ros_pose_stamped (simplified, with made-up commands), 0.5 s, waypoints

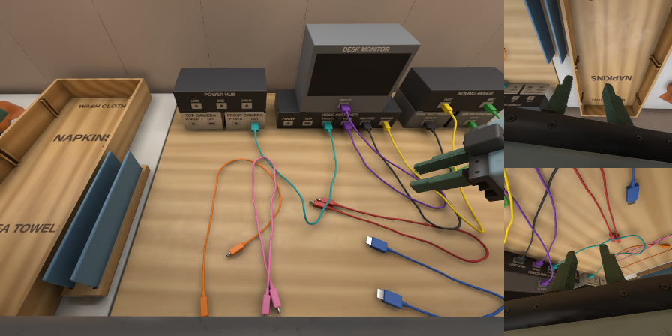R 425 -296 121, 27 43 -86, -85 52 0, 35. L 460 389 235, 26 -7 -96, 26 97 0, 45. Base. Head 0 53. Camera 211 0 429, 60 0 -80, 0 -100 0
right_pose: {position: {x: 0.4253, y: -0.2965, z: 0.1208}, orientation: {x: -0.471, y: 0.842, z: 0.126, w: 0.229}}
right_gripper: {position: 0.0347}
left_pose: {position: {x: 0.4605, y: 0.3892, z: 0.2355}, orientation: {x: 0.131, y: 0.982, z: -0.015, w: 0.133}}
left_gripper: {position: 0.0453}
base: {forward: 0.0000, left: 0.0000, turn_left: 0.000}
head: {pan: 0.001, tilt: 0.924}

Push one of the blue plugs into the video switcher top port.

right_pose: {position: {x: 0.4066, y: -0.2744, z: 0.1206}, orientation: {x: -0.520, y: 0.815, z: 0.139, w: 0.214}}
right_gripper: {position: 0.0377}
left_pose: {position: {x: 0.4603, y: 0.3887, z: 0.2347}, orientation: {x: 0.131, y: 0.982, z: -0.015, w: 0.133}}
base: {forward: 0.0001, left: 0.0000, turn_left: 0.000}
head: {pan: 0.001, tilt: 0.922}
